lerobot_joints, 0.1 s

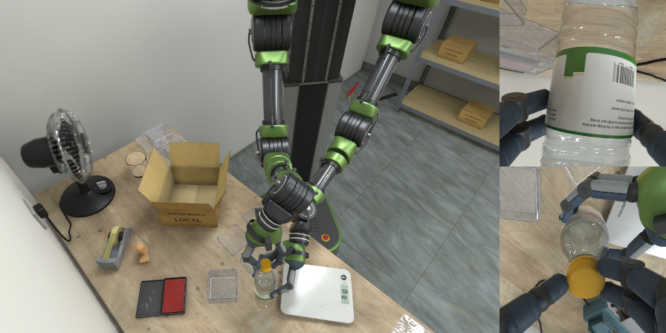R joints 5 30 94 -38 -102 -113, 653 -338 1083, 18 2 -98, -9 100 0, 23, tips 0 -20 144, 12 19 146, -12 21 147. L joints -45 37 42 -65 -28 -36, 654 -335 963, 42 -78 -47, 88 47 0, 57, tips 0 42 145, 12 -33 146, -12 -31 146. Torso joints 705. Camera 1039 -433 1867, -68 10 -72, 15 99 -1
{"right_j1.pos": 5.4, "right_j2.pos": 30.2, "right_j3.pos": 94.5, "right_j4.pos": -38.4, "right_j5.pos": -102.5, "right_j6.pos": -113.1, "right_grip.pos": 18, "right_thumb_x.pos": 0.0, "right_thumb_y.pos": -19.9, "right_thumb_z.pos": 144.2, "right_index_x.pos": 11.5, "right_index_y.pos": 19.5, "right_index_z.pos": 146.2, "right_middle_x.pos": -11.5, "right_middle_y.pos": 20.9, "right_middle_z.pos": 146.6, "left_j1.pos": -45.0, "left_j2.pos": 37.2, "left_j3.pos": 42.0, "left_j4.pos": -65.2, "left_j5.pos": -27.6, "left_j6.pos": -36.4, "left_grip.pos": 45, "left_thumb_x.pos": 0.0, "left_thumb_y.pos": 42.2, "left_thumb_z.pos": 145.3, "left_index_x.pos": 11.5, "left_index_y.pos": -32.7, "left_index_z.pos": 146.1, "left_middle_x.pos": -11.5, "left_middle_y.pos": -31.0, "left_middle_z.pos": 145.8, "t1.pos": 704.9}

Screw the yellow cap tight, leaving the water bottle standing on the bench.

{"right_j1.pos": 5.3, "right_j2.pos": 30.3, "right_j3.pos": 94.3, "right_j4.pos": -38.6, "right_j5.pos": -103.0, "right_j6.pos": -112.4, "right_grip.pos": 7, "right_thumb_x.pos": 0.0, "right_thumb_y.pos": 6.6, "right_thumb_z.pos": 131.5, "right_index_x.pos": 11.5, "right_index_y.pos": -2.1, "right_index_z.pos": 136.9, "right_middle_x.pos": -11.5, "right_middle_y.pos": -4.1, "right_middle_z.pos": 136.5, "left_j1.pos": -45.3, "left_j2.pos": 37.2, "left_j3.pos": 42.3, "left_j4.pos": -65.3, "left_j5.pos": -28.7, "left_j6.pos": -35.9, "left_grip.pos": 46, "left_thumb_x.pos": 0.0, "left_thumb_y.pos": 43.8, "left_thumb_z.pos": 145.3, "left_index_x.pos": 11.5, "left_index_y.pos": -34.2, "left_index_z.pos": 146.1, "left_middle_x.pos": -11.5, "left_middle_y.pos": -32.6, "left_middle_z.pos": 145.9, "t1.pos": 705.0}
